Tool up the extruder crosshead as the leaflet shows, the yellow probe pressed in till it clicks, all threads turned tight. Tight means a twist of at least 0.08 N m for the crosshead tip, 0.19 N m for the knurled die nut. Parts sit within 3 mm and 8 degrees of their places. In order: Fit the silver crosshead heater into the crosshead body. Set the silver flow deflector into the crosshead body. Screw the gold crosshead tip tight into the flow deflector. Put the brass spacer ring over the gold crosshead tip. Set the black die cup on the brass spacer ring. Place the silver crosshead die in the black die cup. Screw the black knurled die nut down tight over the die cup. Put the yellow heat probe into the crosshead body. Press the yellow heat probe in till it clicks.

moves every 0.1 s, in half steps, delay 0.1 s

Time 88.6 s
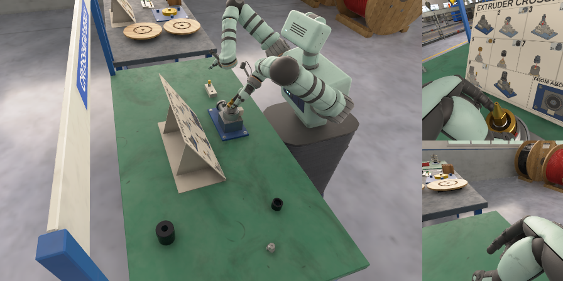C545 R500677564437571533546500589016t512519604i513560606m505536562e527608587 L522674480444582512522501598022t513485605i512439605m505462552e557605434

R518544452 L515468490t500502500i500498500
R506536476 L518470480i500498500m500501502
R501518491 L525480458500494500500t500506500i501493500m500501505
L534488433500484500500t500506500i501492500
L540496414500466500500m500500505
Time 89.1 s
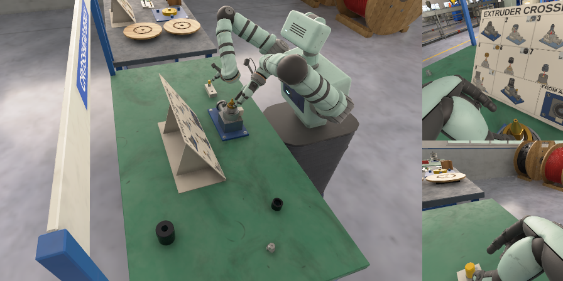C545 R503687554438571533547500588016t512519604i513560606m505536562e517616575 L526667474444582511520500598026t513488605i512435605m505463554e562601428

L541502407500448500500i500497500m500500505
L536504415499438498500m500500505
L532506428499434498500
L529508435498434501500
L528510438498434501500e493522477
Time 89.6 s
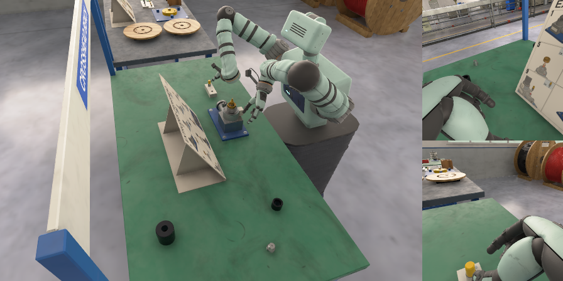C545 R503687553438571532546500589016t512519604i513560606m505536562e517616575 L535668451445582486474499597034t513493605i513429605m505463562e566600418

L526510439499436498500e495526470
L525510437499436498500
L524512435498436501500e509514467
L527516432498436501500
L530520422500438500500
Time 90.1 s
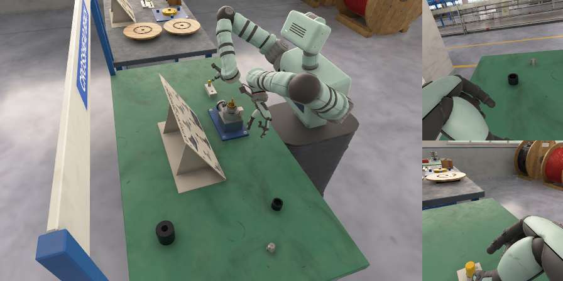C545 R503687553438571532546500589016t512519604i513560606m505536562e517616575 L542672432464582456423500564034t513493605i513429605m505463562e567605410

R502498499 L532524411500442500500
L536528398498456501500
L538532393498474501500
L540536392500490500500
L539540395
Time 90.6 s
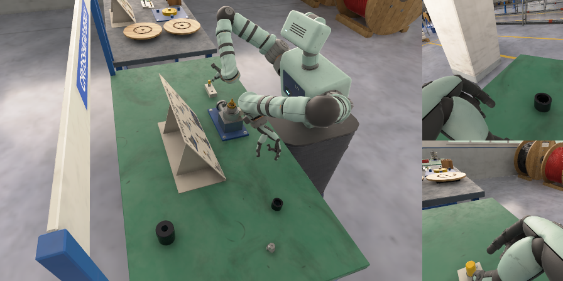C545 R503687553438571532546500589016t512519604i513560606m505536562e517616575 L552680406487582444403500522034t513493605i513429605m505463562e579612392

L532542404
L525542415e546534463
L517532438
L509520462
L502508484
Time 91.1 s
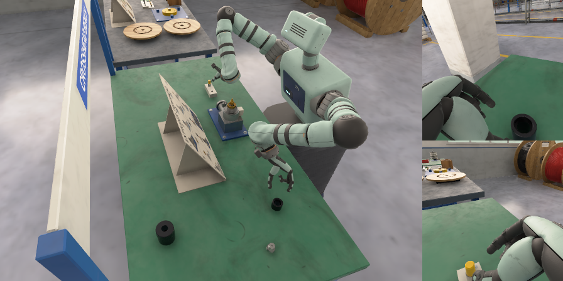C545 R503687553438571533546500589016t512519604i513560606m505536562e517616575 L560691381488582444402500521034t513493605i513429605m505463562e594620380

hold
hold
hold
hold
L503496501
hold
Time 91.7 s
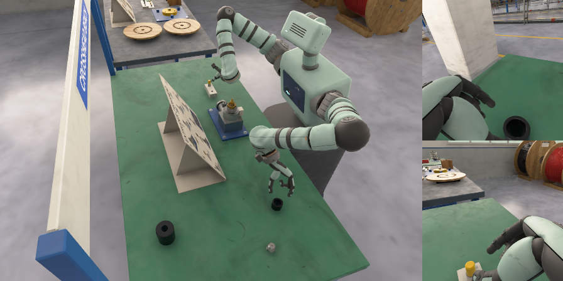C545 R503687553438571532546500589016t512519604i513560606m505536562e517616575 L560693379488582444402500522034t513493605i513429605m505463562e595621379

R501498504
hold
hold
hold
L499508496
L496518491t500498500i500502500
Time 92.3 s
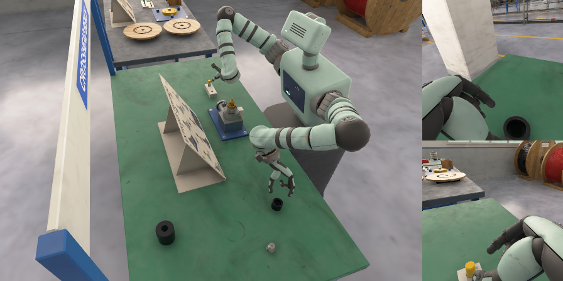C545 R503687554438571532546500589016t512519604i513560606m505536562e517616575 L560693379487582444402500522034t513493605i513429605m505463562e595620379

L496526484t500496500i500504500
L497530480t500496500i500505500
L498524484t500496500i500505500
L500514489t500496500i500505500
L500506496t500496500i500505500
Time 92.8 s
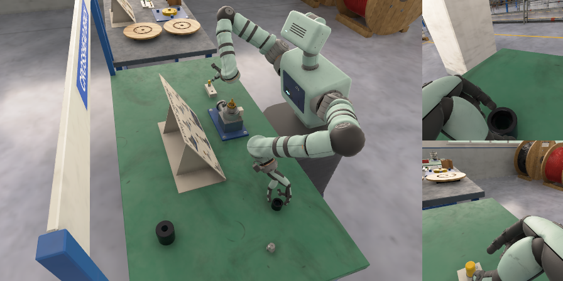C545 R503687553438571532546500589016t512519604i513560606m505536562e517616575 L558701374488582444402500522027t513488605i513434605m505463562e593625378

Lt500496500i500505500
Lt500496500i500506500
Lt500500499i500501500
Lt500494499i501506499m500500499
L503496501t500488498i501511497m500500497
Lt501484497i502515496
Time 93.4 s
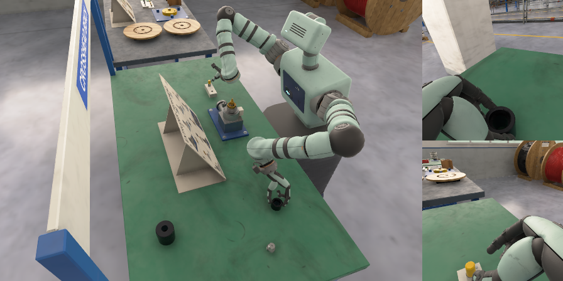C545 R503687554438571532546500589016t513519604i513560606m505536562e517616575 L558701374487582444402500522022t513486604i513439606m505463562e593625378

Lm500500497
L501496504t502483497i502514497m500500497
hold
L501494504m500500497
hold
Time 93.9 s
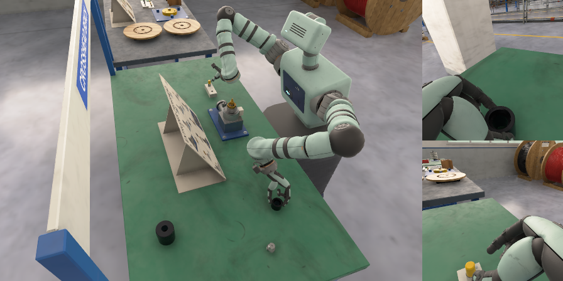C545 R503687554438571533546500589016t512519604i513560606m505536562e517616575 L558701374487582444402500522020t513484604i513439605m505463557e593625378

hold
Lt501485497i501516496m500500498
L503494501
L501488502
L500480506t502485497m500499498
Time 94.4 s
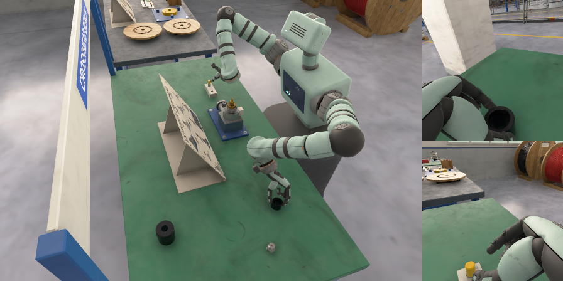C545 R503687554438571533546500589016t512519604i513560606m505536562e517616575 L558701374488582444402500522020t513484604i512439605m505463554e593625378

L500472511
L495460521
L489448534500504500500
L485438555500512500500
L478426577498522501500
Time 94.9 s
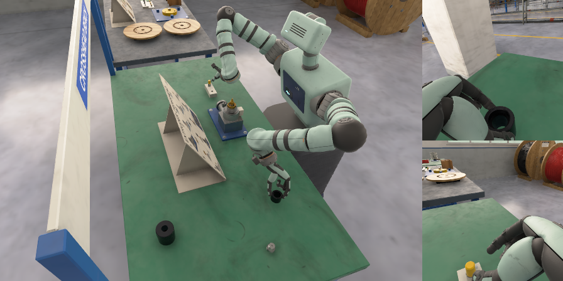C545 R503687553437571533546500589016t512519604i513560606m505536562e517616575 L557693379487582445403500523020t513484605i512439605m505462552e593620380

L471424592500534500500
L468428602500546500500
L469436604499554498500
L469442604500562500500t500485497
L469448604500566500500
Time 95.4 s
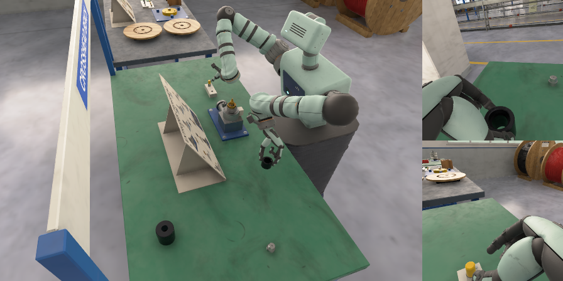C545 R503688554438571533546500589016t512519604i513560606m505536562e517616575 L548674404468582452417500556020t513484605i512439605m505462552e586607392

L468454602502566499500
L466458601502566499500
L467462603502568499500
L466464607500568500500
L461466611500564500500e474490538
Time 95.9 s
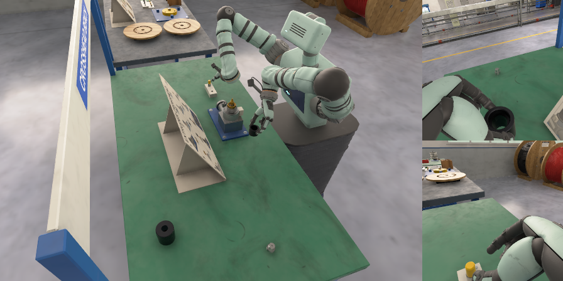C545 R503688554438571533546500589016t512519604i513560606m505536562e517616575 L538662433446582480466501594020t513484605i512439605m505462552e581597405

L460470614503558501500e468496540
L460476614503550501500
L465482604502540499500
L470488591502526499500
L475492574503516501500
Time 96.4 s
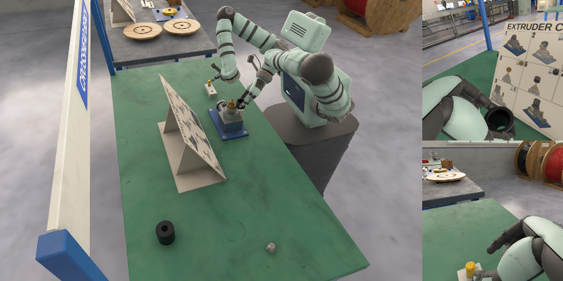C545 R503688554438571532546500589016t512519604i513560606m505536562e517616575 L528656463444582507515501599020t513484605i512439605m505462552e573594419

L480496559
L487500546
L491502533
L495500519
L498498507
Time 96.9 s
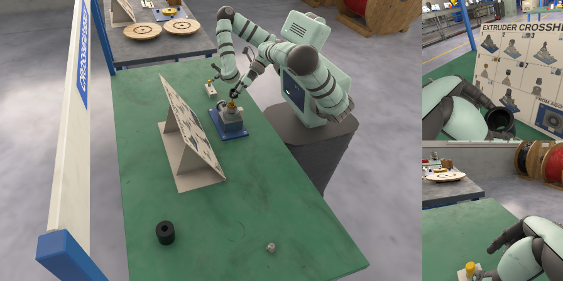C545 R503688554438571532546500589016t513519604i513560606m505536562e517616575 L522656479444582512521500598020t513484605i512439605m505462552e567594432

hold
L504496499
hold
hold
hold
L503496497
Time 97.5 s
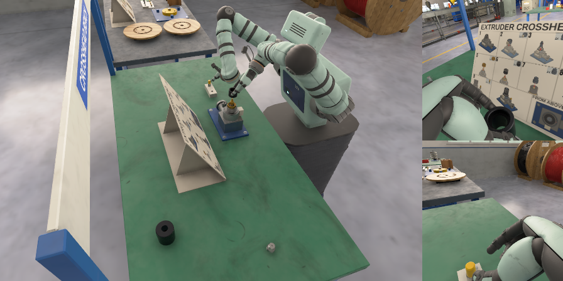C545 R503688554438571532546500589016t512519604i513560606m505536562e517616575 L522656480444582512521500598020t513484605i512439605m505462552e567594433

hold
hold
hold
L501502497499502498500
L499508498501502497500
L499516498501500497500
